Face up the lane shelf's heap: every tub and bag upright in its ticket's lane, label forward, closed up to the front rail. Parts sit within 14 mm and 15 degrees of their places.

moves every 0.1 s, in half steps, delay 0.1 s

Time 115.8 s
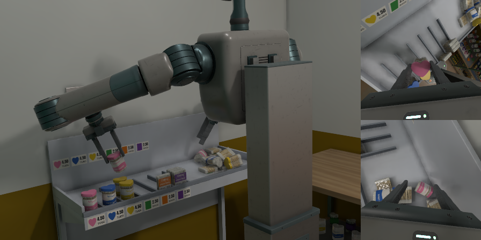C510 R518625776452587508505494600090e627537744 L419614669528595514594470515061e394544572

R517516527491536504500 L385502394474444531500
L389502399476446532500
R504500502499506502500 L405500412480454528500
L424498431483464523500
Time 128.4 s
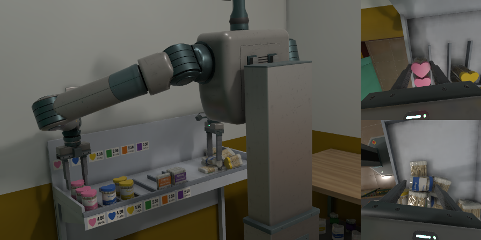C510 R532640742497600493467506594095e611535749 L386637655500600500579500562060e395546573

hold
R503500499500500500497 L505502496500500500507
hold
R503498499500500500497
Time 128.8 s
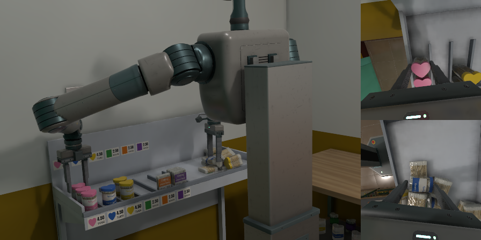C510 R532641742497600493467506594089e611535749 L387639654500600500579500562067e395547572

hold
R501498498500500500497
R501498498
R501498498499500502497
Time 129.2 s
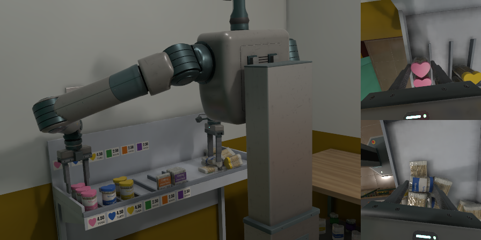C510 R532641743498600493467506594083e610535749 L387639653500600500579500562067e395547572

hold
R503498499500500500497
hold
R501498498500500500497 L501496498
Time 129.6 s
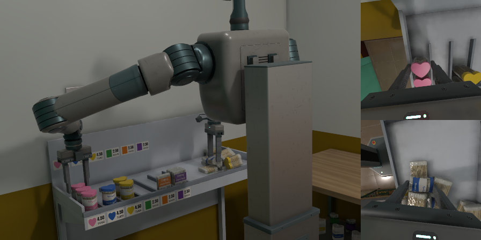C510 R532641743497600492467506594080e611535749 L387639654500600500579500562067e395547572

R501496498 L501486498
R501490498500500500497 L501474498
R503478499 L504450500
R503462499502500501500e503478504 L509432505501502498500
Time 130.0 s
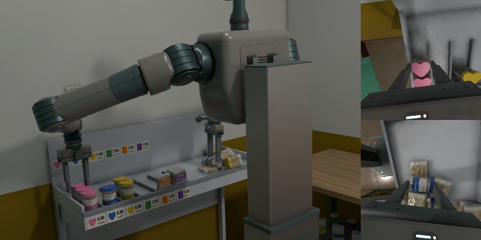C510 R532640742497600492467506594080e611535749 L387637654500600500579500562067e395545572

R498444499501496503497e506464506 L527420517507512492500
R493432496502490505500e509462505 L549420536510522485500
R477434492502474513500 L583434561518538476500
R460442485503458520500 L609450580522550469500
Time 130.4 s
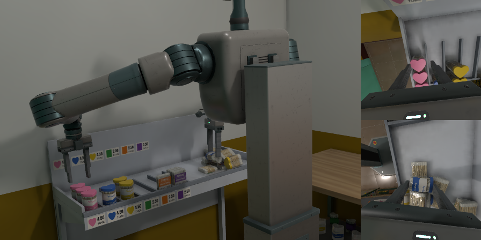C510 R532632742496600493464505593079e613529749 L391625657505600503583494556067e394541571

R445454479504442527500 L627462594529558463500
R435460476505432532500 L633466599532560463500
R432464474509426537497 L634466600538560464500
R428466473513424539500e497498501 L634466600541558466500
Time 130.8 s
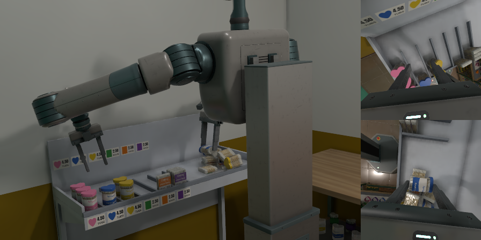C510 R523624740484598492437496577079e614528749 L410619672526596513592471526067e395545579

R429468471516424538500 L635464599545556468500
R428466473520426538500 L635464599547554468500
R428466473522426539500 L633464599550552470500e527548567
R427466472526428539500 L633464599555550471514
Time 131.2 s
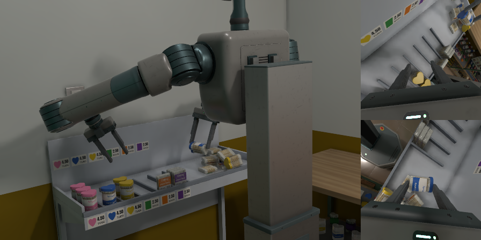C510 R511620735467594490414475544079e613528750 L432614688548584523588453487067e398552588

R428466473528430540500 L633462599558548472500
R429464471533432540500 L632462597562546474500
R429464471535434540500 L630462596563542477500
R431464472536436538500 L625462593564538478500
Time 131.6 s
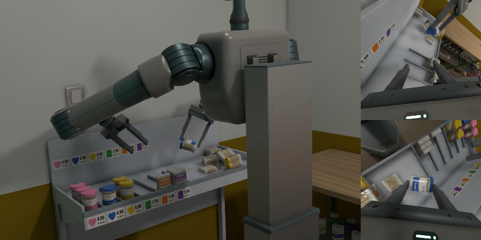C510 R499614731452587488413452503079e612529750 L452608704567567531572451450081e404562599

R441470475532446533500e480502503 L607466579555530482500
R453476481526458528500 L585472562544522485500
R473484487516474518500 L552482538528514490500
hold
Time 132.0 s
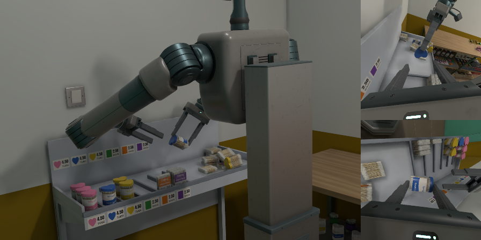C510 R490610728440579486427439469079e610529750 L469603717579550536557464426081e412571608

hold
hold
hold
hold
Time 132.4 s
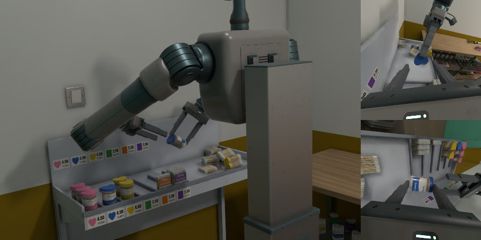C510 R489609727439578486429438465079e610529750 L471602719580547536555466424081e413571609

hold
L516504504497496505500
L531510510492494511492
L548516517491494513500
L553522520491496513500
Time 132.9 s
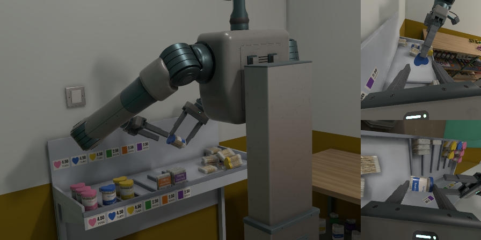C510 R489609727439578486429438466079e610529750 L475604720578551537558466426073e413571610

L553526520
L547528519497498505500
L537526516
L528520511
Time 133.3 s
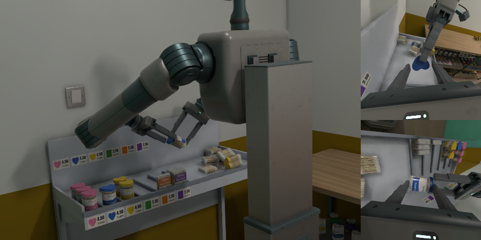C510 R489610727439578486429438466079e610529750 L482609724575555536560466428073e416572615

L519512506
L511504501500500500485
hold
hold
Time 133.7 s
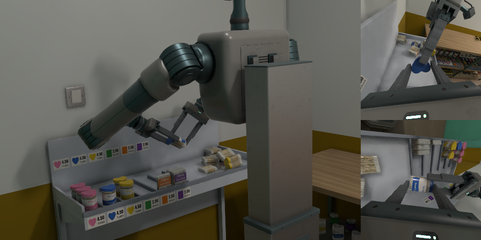C510 R489610727439578486429438466079e610529750 L485610725575555536560466428061e418573616

hold
R499498497500500500516
hold
hold
hold
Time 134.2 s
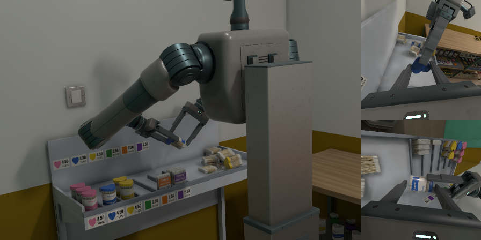C510 R489610727439578486429438466095e610529750 L485610725575555536560466428061e418573616

R504496497
R514482499
R529464502
R546444507499504497500
R561436510495510493500 L500498496502500501500
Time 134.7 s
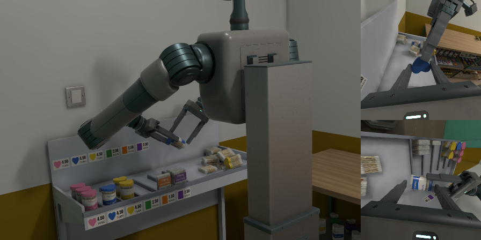C510 R492605728439578486429439466095e614526750 L484610725575555536560466428061e418573617

R565452510487526482500 L488498484505506507500
R561478508479540472497e519466499 L472500469511514517500
R553510506474552463500 L443502446519526533500
R548532508472562460497 L421506428525536546500
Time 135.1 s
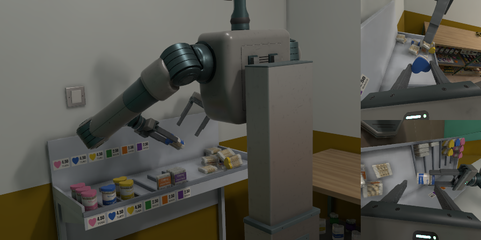C510 R503600730447584489417446485092e620521749 L481611721573560534558474423061e415571614

R545548509473568458497 L405506412529544552500
R546558507474570456497 L399508404529550555500
R547564505478572456497 L396506402527554556500
R547568505482574458496e448512508 L396506402525558555500
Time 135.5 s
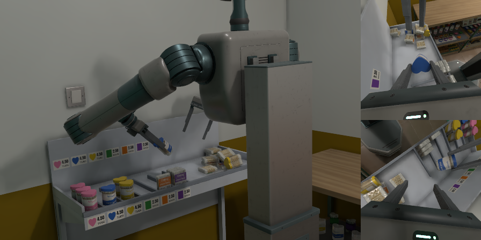C510 R510609732465593492409468526086e615522750 L466612707560574528540503408061e407563605

R546572507488576459500 L396504402523560554500
R548576508490578460500 L394504402520562552500
R548582508494578460500 L394504402515564552500
R548584508498574462500 L394504402512566550500
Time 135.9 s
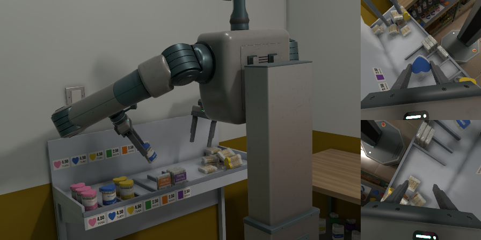C510 R517621733484599497424490564084e607525751 L449613692544587520503521402061e400555595

R540574506501564469500 L396502402508568548500
R533560502502550476500 L395502404506568547500
R520536502501532485500 L395502404503570545500
R512516500 L395500404499572543500e479452450
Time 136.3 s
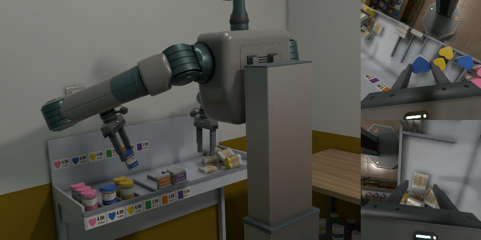C510 R523632734499600500446500584084e601531751 L432614677526596511462521410061e396547585

R504504500501506498500 L396500402496572541500
L398498406492570539500
R503498499 L414498419492560532500
L431498438493548526500
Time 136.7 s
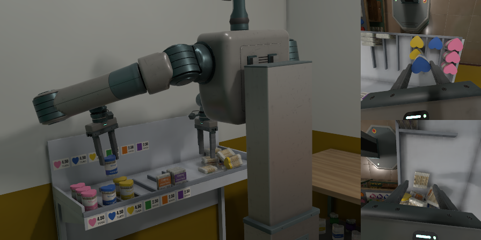C510 R523633735500600500449500586084e600532750 L415614662507600503427507432061e393540577

L458498459496530516500
hold
hold
hold
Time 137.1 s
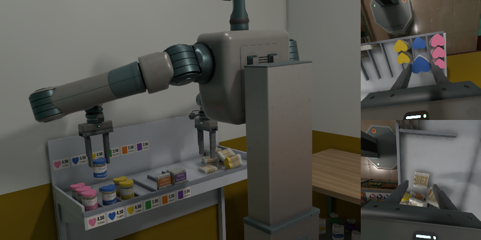C510 R523633735500600500449500586084e600532750 L410614657500600500419500442061e393539573

hold
hold
R501514498 L503518499500502500500
R503534499 L502542496500504500500
R503558499e482530495 L502574496501504498500
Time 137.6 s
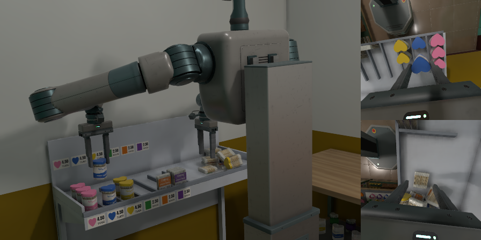C510 R523634735500600500448500586084e600533750 L410617657500600500418500442061e393540574

R503574499 L505594496
R501576498 L505598496
R501570498 L506590494
R501552498 L507568492
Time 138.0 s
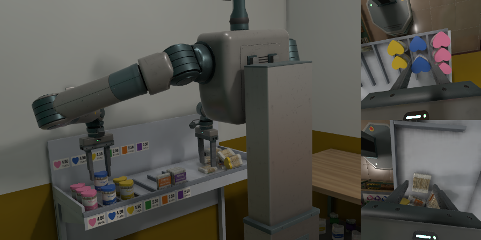C510 R523646735500600500449500586084e597539749 L410632656501600500418501443061e395546574

R503536499500500500497 L507548490
R503520499 L508530489
R503510499500500500497 L507516490
R501502498
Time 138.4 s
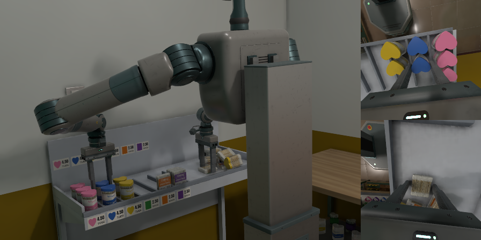C510 R523651735500600500449500586078e596542748 L411639655501600501418501443061e396549573

R501498498500500500497 L505502496500502500506
hold
R503498499500500500497
hold
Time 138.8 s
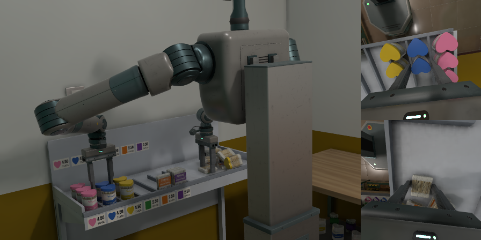C510 R523651735500600500449500586072e596542748 L411639655501600501417501444067e396549573

R503498499499500502497
hold
R501498498500500500497
hold
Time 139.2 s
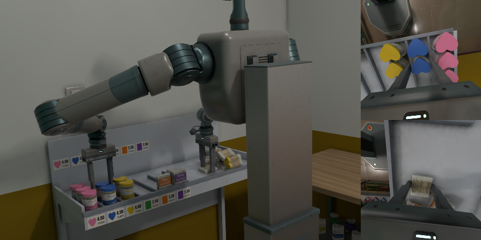C510 R523651735500600499449500586066e597542748 L411639655501600501417501444067e396549573

R501498498500500500497
hold
L501496498
R503496499502500501497 L501486498
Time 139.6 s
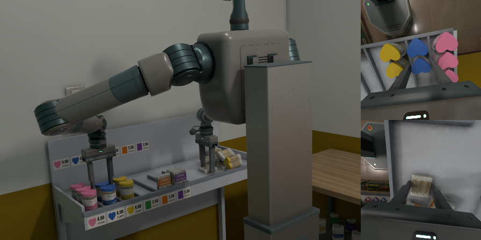C510 R523651735500600499449500586066e597542748 L411639655501600501417501444067e396549573

R501490498 L503474499
R501476498 L503454499
R501462498 L505436503501498498500
R496444498498500504500 L516426513502490492500
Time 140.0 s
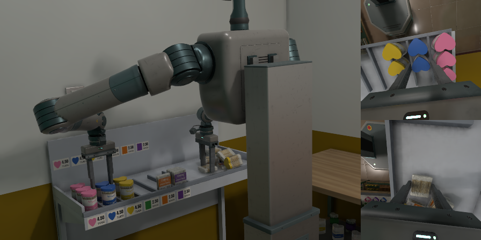C510 R523649735500600500448500586065e597541749 L411634655501600501417501444067e395547572

R489430496496502511500 L531424531505482482500
R466422491489502528500e545468504 L555440553508468468500
R443422487484504546500e566478500 L575456575511458454500
R421426482477504563500e577496492 L589468592510450444500
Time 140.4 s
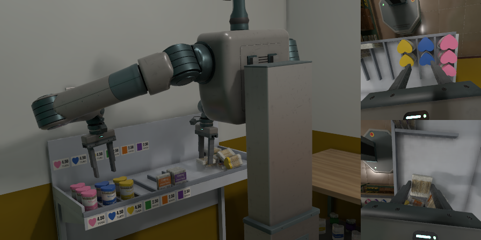C510 R519637734488599496450497586065e604536749 L418623662515599506427515433067e395545574

R407426479474504573500 L594474599508448439500
R401424478472504580500 L596474600506448435500
R399422477471504582500 L598476601502448433500e520546547
R401420478471506582500 L596474600499450431500
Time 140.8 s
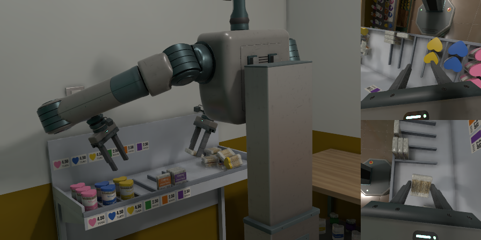C510 R503626730450585482454491588065e617539747 L433620678544588518459538417067e397551581

R406420481470506580500 L593472601495452429500
R421430487474506568500 L591470600491456429500
R438444493481506556500 L591470600487460427520
R462464498489504537500 L592468598486464426500
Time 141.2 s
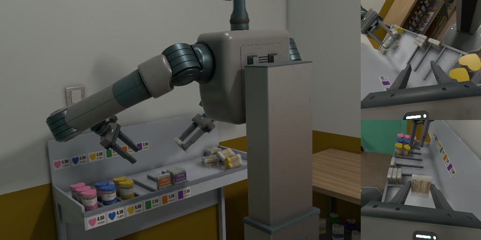C510 R489615727422556473460488591065e623548742 L447615694569566529497542409075e402560590

L591468597484466425500
L587468595480472423500
L582468592478476427500
L571472579481482435500
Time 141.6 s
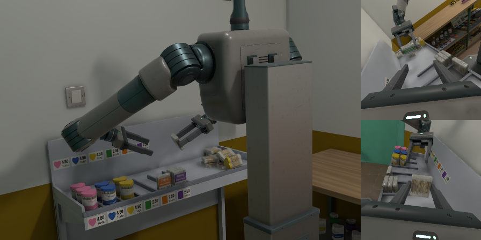C510 R487613727417548472462487591065e624553740 L461610710586537536527527408087e411572602

R499498497 L555478562487486449500
L535484537492490468500
hold
L505494503
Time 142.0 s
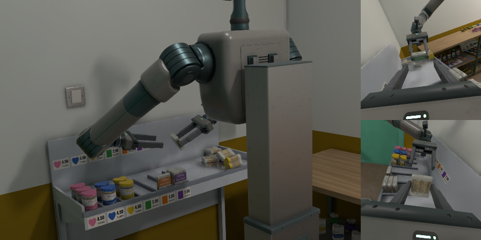C510 R487613727417548472462487591065e624553740 L468608719590519540538513408087e418579608

hold
hold
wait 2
L507492499497498510500
L513486500490496522500
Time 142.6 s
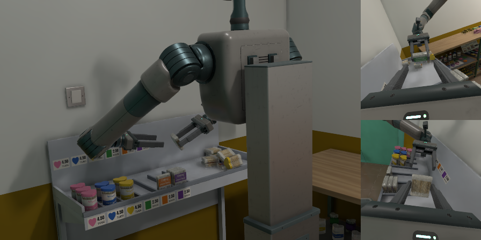C510 R487613727417548472462487591065e624553740 L469608719590519540538513409087e418579608

L523474503483494541500
L531464506478494554500e434394517
L534456505474492565500
L536454506473492570500
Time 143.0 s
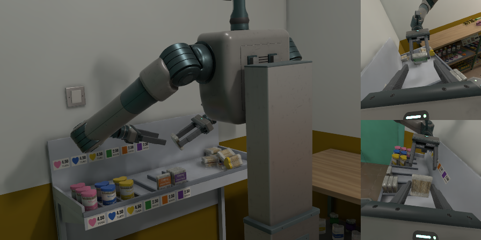C510 R487613727417548472462487591065e624554740 L472604720582541540538513408087e409565609

L535452503473490572500
L530452503473490570500
L524456502476490560500
L517468502480492549500
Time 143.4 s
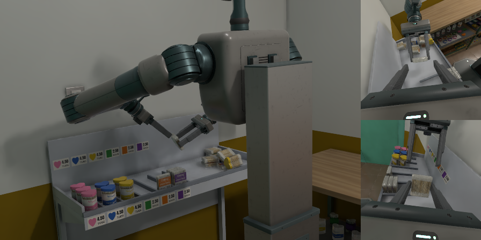C510 R487613727417548472462487591065e624554740 L478597721557574534537513408087e404540622

L516492504488494530500
L520518509494498515491
L525542513
L525552516
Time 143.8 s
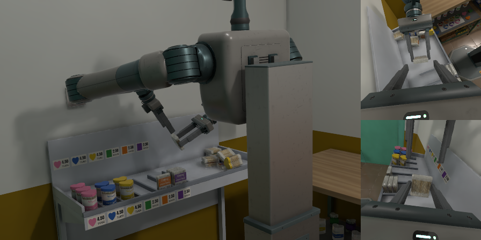C510 R487613727417548472462487591065e624554740 L481596722543585530538514408078e407534630

L528554515
L526548514
L523540512
L518532510
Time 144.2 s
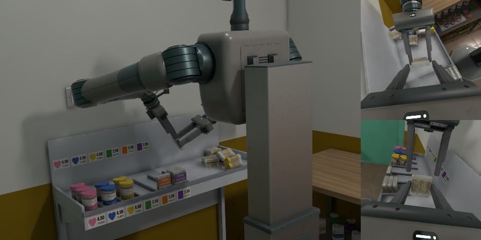C510 R487613727417548472462487591065e624553740 L485605725543585530538513408078e411540634

L510520503
L504510500500500500486
hold
hold
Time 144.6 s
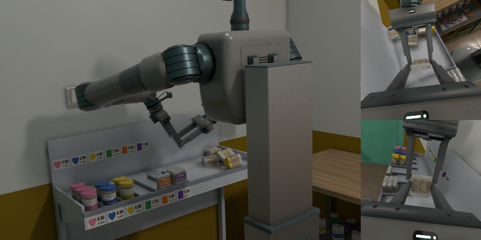C510 R487613727417548472462487591065e624554740 L487608727543585530538513408065e412541635

hold
R499496497500500500516
hold
hold
R500498496
